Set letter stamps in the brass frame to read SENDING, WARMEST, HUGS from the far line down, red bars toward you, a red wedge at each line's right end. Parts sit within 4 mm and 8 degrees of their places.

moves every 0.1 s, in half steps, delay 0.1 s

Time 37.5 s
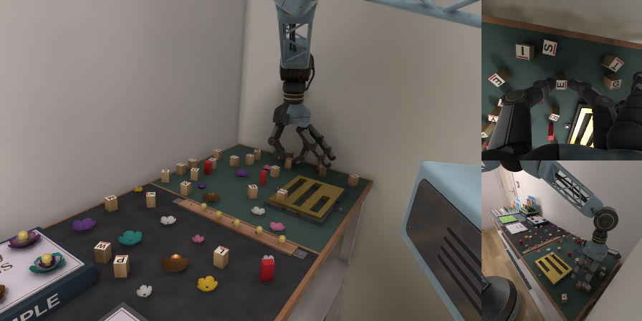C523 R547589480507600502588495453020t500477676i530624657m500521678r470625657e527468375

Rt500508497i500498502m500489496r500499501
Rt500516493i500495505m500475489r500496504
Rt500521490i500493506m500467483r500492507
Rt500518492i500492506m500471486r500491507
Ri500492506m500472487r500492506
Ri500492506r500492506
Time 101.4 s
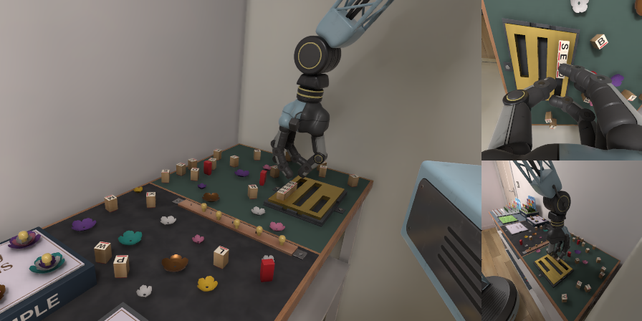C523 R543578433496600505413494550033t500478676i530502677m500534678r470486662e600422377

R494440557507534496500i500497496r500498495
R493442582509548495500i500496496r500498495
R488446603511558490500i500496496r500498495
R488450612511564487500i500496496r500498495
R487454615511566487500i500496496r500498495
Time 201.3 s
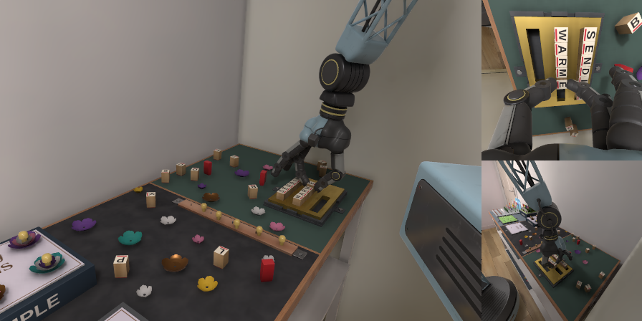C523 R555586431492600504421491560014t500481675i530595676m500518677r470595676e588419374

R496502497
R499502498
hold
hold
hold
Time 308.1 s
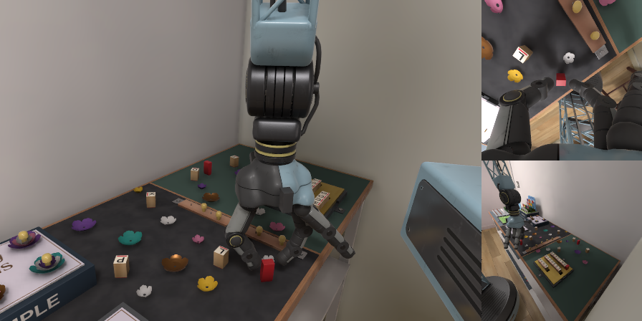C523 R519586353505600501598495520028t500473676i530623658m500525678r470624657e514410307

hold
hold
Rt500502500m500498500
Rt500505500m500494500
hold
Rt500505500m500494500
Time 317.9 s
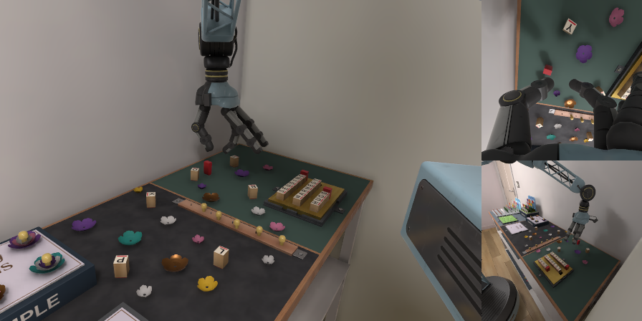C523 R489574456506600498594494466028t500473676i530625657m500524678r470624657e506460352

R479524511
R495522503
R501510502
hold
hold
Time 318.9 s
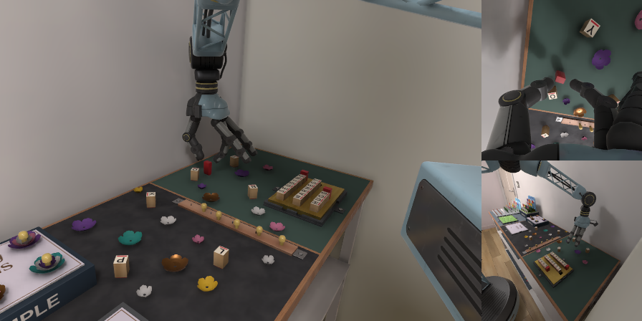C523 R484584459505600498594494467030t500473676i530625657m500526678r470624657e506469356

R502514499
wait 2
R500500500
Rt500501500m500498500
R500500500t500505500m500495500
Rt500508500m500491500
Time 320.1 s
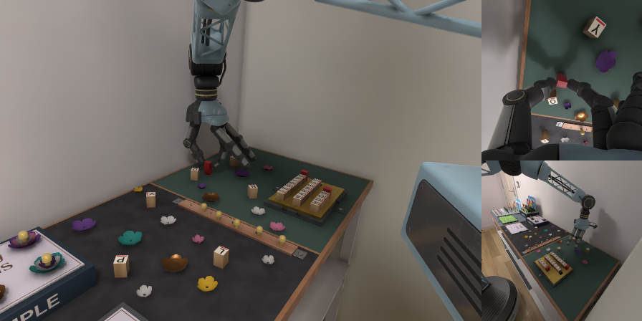C523 R484587459505600498594494467019t500478676i530625657m500520678r470624657e506472356

Rt500518492i500493506m500471486
Ri500492506m500473487r500492506
Rt500519492i500492506r500492506
R500496500t500518493i500492506r500492506
R500482500i500492505m500473487r500492505
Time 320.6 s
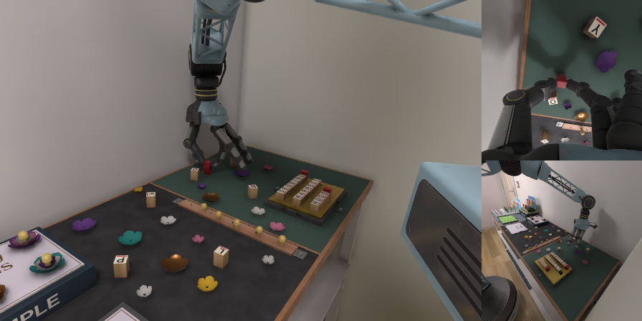C523 R484587459505600498594494467014t500480675i530614665m500517677r470614666e506472356

R504464498500496500500i500492505r500492505
R520448494500480500500i500492505r500492505
R538444491499460498500i500492505r500492505
R558456490500438496500i500492505r500492504e531416500
R570474487500424496500i500492504r500495502e559398514
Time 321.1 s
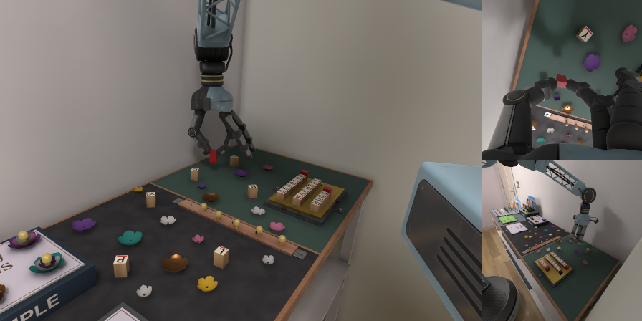C523 R490576458506600499599494488014t500480675i530603673m500517677r470602673e507463354

R575484484498420496500e581394526
R574486482500418496500r500496502e579408522
R572486483502416495500i500498501
R576490481502416495500
R579490484500416496500
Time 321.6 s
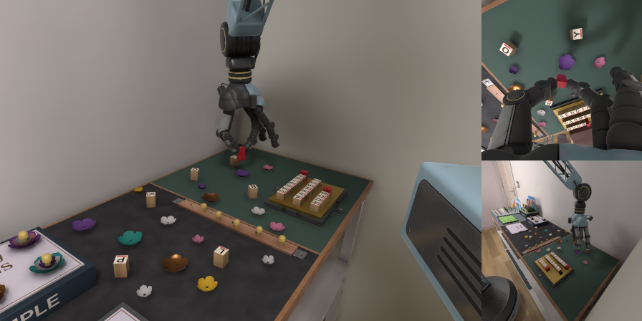C523 R509572453508599506579489560014t500480675i530596676m500517677r470595676e525437358

R582490485501414497500
R581490483504414498500
R580490481504416498500
R577492483504420498500
R572494487502426499500
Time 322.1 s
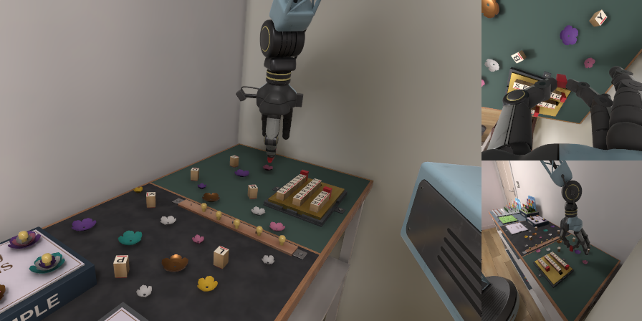C523 R531570449503599514512485598014t500480675i530595676m500517677r470595677e546420360

R566494488502430499500
R560494489503436501500
R557496488503440501500
R555498489503442501500
R555500489501444502500
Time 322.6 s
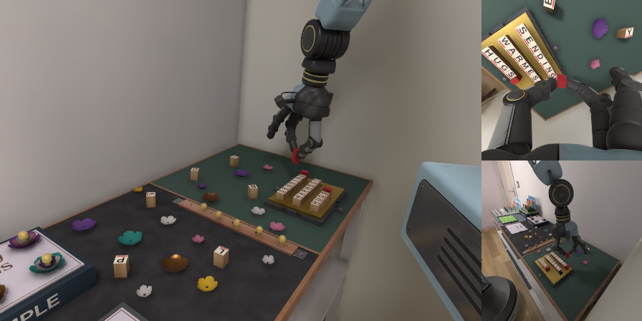C523 R547569445494598516452483586014t500480675i530595676m500517677r470595677e572412364

R554502492501446502500
R553506493501446502500
R551516494501444502500
R547526496501448502500
R532532497499466503500
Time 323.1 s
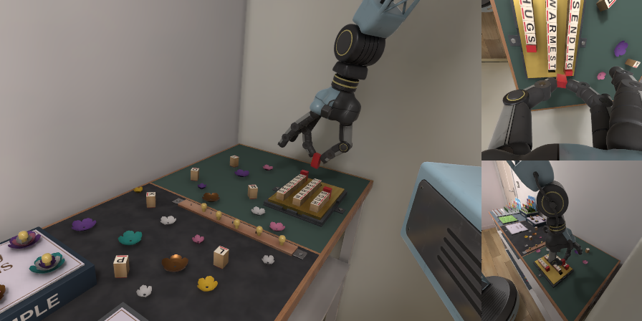C523 R561571443485598513416481551014t500480675i530595676m500517677r470595677e598412368

R512532498499486503500
R499520498
hold
R502500499
hold
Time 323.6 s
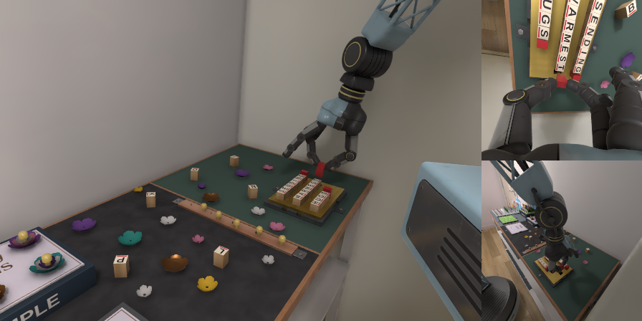C523 R563576442483598511411480541014t500480675i530595676m500517677r470595677e606417372

hold
hold
R500516500
R500532500498502501500
R498532501
R501520502
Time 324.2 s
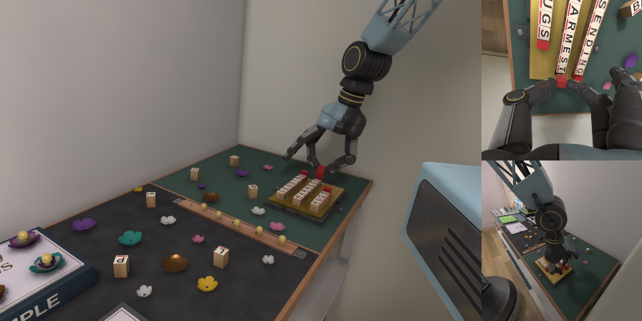C523 R563580442483598510412480542014t500480675i530595676m500517677r470595677e606419374

R504510498
R504506495499500498500
R498506501492500488500
R489506506487498480500
R488506506487500480500
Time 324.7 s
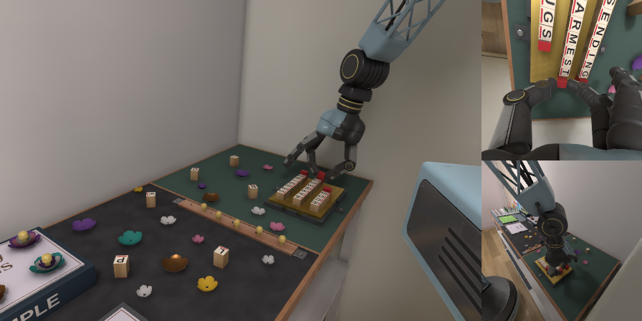C523 R564583442485599508411484543014t500480675i530595676m500517677r470595677e603421376

R493506504493500486500
hold
hold
R500504500
hold
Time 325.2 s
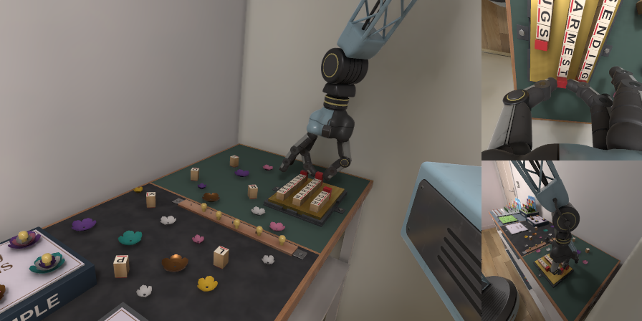C523 R562584443496600501410496543014t500480675i530595676m500517677r470595677e593423377

Rt500514495m500479492
Rt500505499m500493498
Rt500499500m500500501
Rm500501500
Rt500499500
Rt500499500m500500499
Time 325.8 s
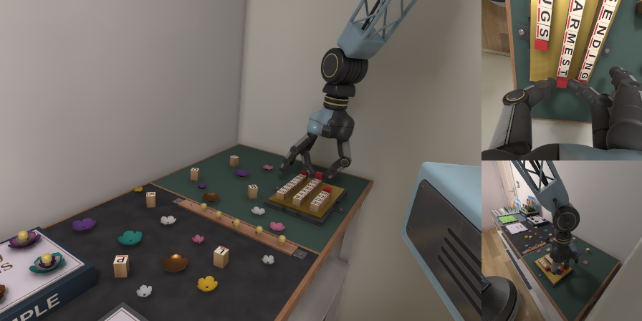C523 R562584443496600501410496543017t500479675i530595676m500519678r470595677e593423377

Rt500497500m500502499
hold
hold
Ri500510495m500502500r500510495
R500498500i500511494r500511494
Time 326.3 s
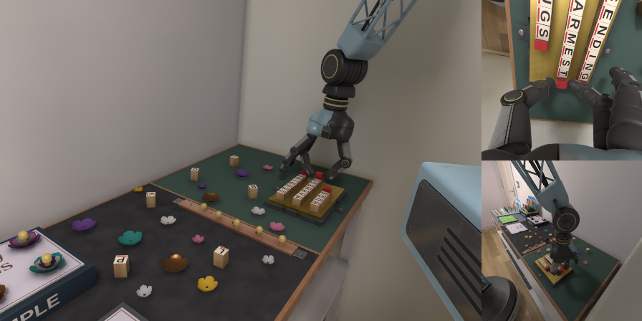C523 R562585443496600501410496543022t500476675i530595676m500521677r470595677e593424377

R500492500
R500484500
R500478500i500509495r500509495
R500478500500502500500i500513491r500513491
R499482498499508498500i500514490m500501501r500515490
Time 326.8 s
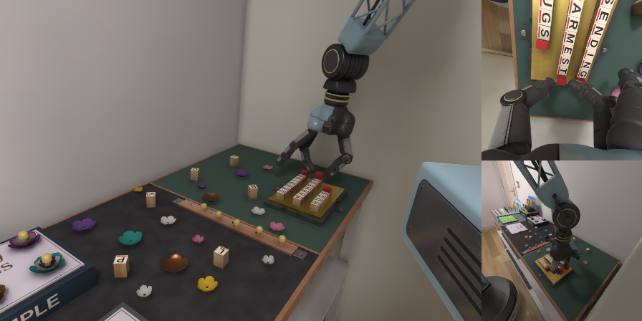C523 R562581443496600502410495543023t500475675i530610668m500522677r470609669e593422376

R499484498498514496500i500510492r500511491
R499484498497518495500i500507494r500508494
R502484499498518492500t500499500i500504496
Ri500503497r500503498
R500496500499504498500
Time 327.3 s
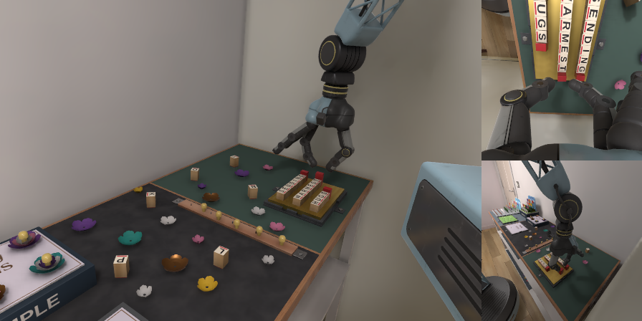C523 R562577443500600501416500555025t500475675i530623658m500523678r470624658e588419373

hold
Rr500501499
hold
hold
hold
R500502500
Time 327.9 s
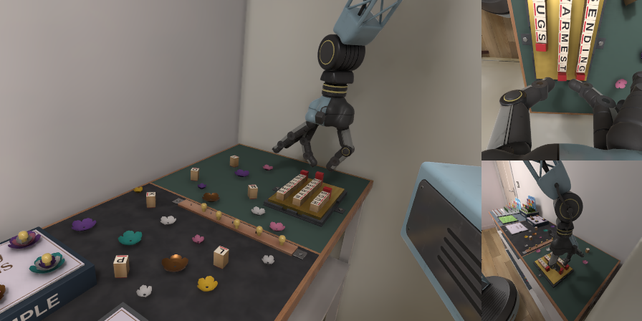C523 R562577443500600500417500556025t500475675i530624657m500523678r470623659e588419373

hold
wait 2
R500500500t500501500m500498500
R498502501t500504500m500495500
R498504501m500495500
R500506500t500504501m500495500
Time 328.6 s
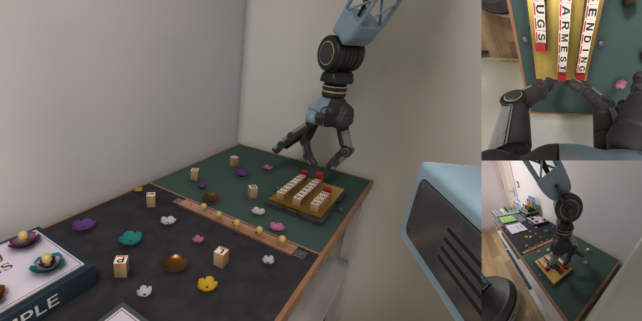C523 R562577443500600500417500556023t500475675i530624657m500522678r470623659e588419373

R500506500t500504501m500495500
R500506500t500504500m500495500
R500508500t500506500m500495500
R502512499t500503499m500497499r500501498
R502514499t500508497i500496504m500488495r500499501
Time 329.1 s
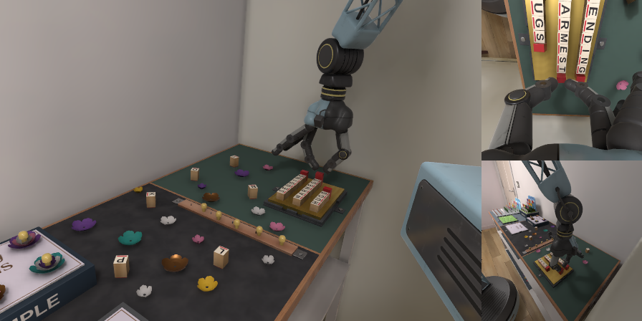C523 R562579443500600500417500556011t500481676i530624657m500515678r470623659e587420374

R499518498t500502500i500501500m500499500r500502498
R499520498t500504498i500499501m500494498r500502498
R500524500t500507498i500496504m500491497r500499501
R502526499t500509496i500492507m500488495r500494505
R502526499i500491507r500492506
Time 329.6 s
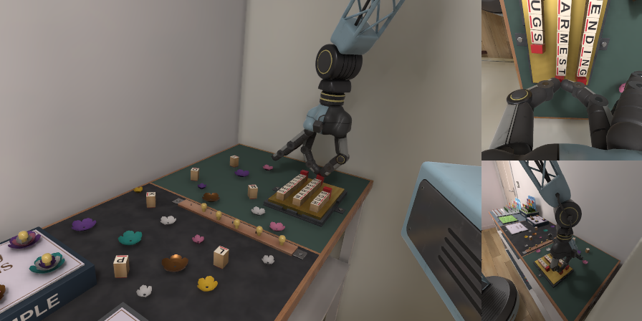C523 R562582443500600500417500556000t500486675i530621660m500508675r470620661e587422376

R503526496t500508497i500491507r500491507
R503524496i500493505r500493505
R504516495t500509497i500494504m500484493r500493505
R504508495t500510496i500497502m500482492r500496502
R504502495i500496502r500497502
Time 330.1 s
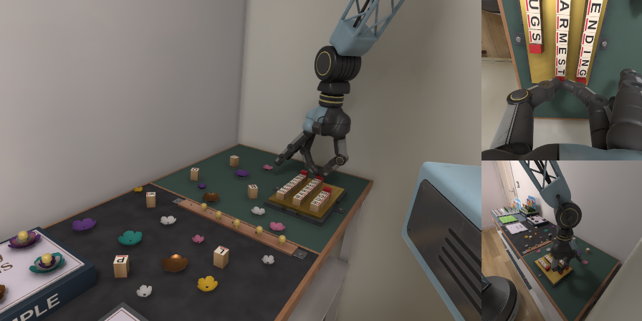C523 R562583443500600500417500556000t500487674i530610669m500509676r470610669e586423376

R504496498i500496502r500498501
R504496498t500509497i500496502m500484493r500496503
Rt500508497i500495503m500486494r500497502
Rt500507497i500494503m500488494
Rt500505498m500490496r500502498
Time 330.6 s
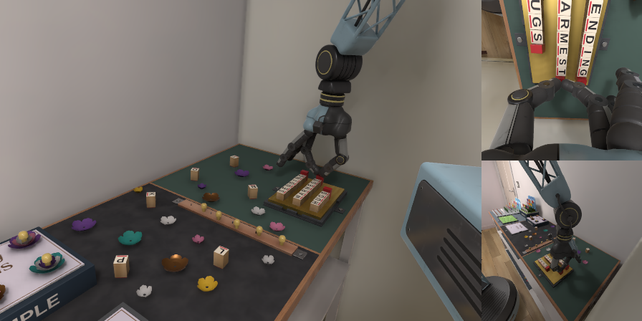C523 R562582443500600500417500556000t500487674i530604672m500509676r470606672e587422376

Rt500504498i500497501m500491496r500505496
Rt500500499i500506497m500497498r500510493
Rt500493501i500516490m500507501r500518487
Rt500488502i500521486m500513502r500516489
Rt500488502i500519486m500515502r500520484
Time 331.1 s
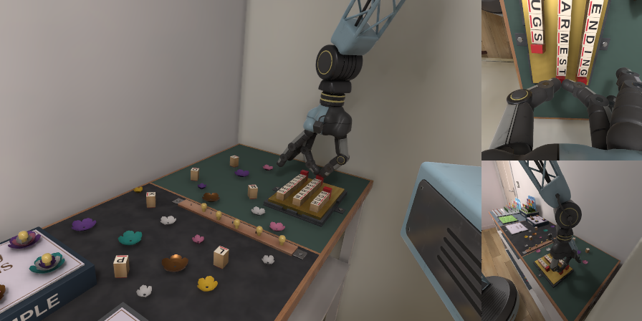C523 R562582443500600500417500556003t500485674i530608669m500511676r470609669e587422376

Ri500513490m500510501r500514489
Rr500508493
Rm500501500
R500496500
R500482500
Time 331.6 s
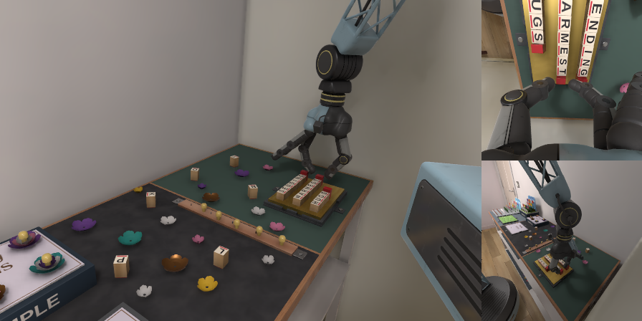C523 R562582443500600500417500556025t500475676i530625657m500523678r470624657e587422376

R501466497
R503448489
R505436479
R507434469
R508442464
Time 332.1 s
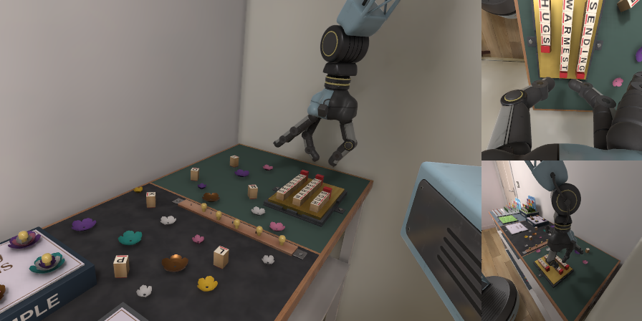C523 R563570440500600501417500556025t500475676i530625657m500523678r470624657e589415370

R509456469
R507468478
R503484489
hold
hold
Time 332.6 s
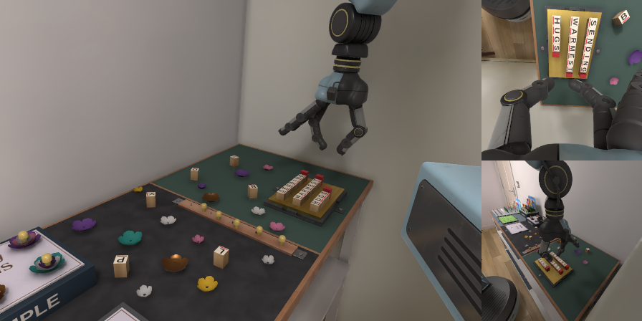C523 R564561434500600500417500556025t500475676i530625657m500523678r470624657e591406361

hold
hold
hold
hold
hold
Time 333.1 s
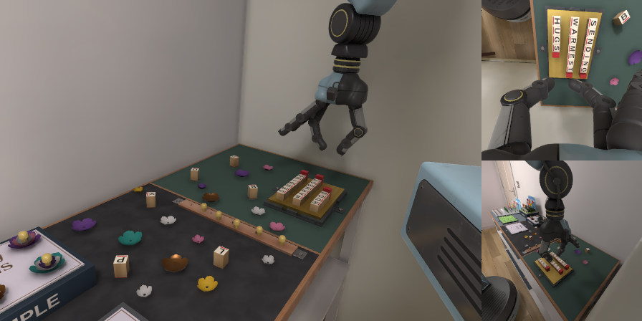C523 R564561434500600500417500556025t500475676i530625657m500523678r470624657e591406361

hold
hold
hold
hold
hold
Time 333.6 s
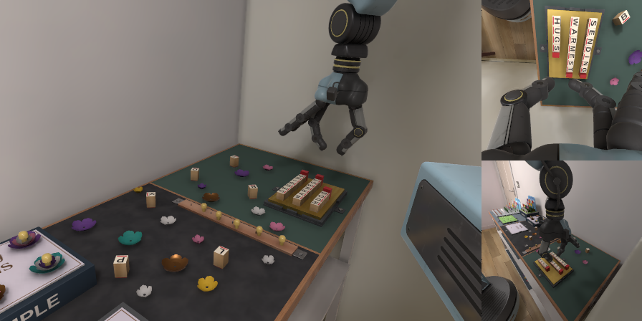C523 R564561434500600500417500556025t500475676i530625657m500523678r470624657e591406361

done
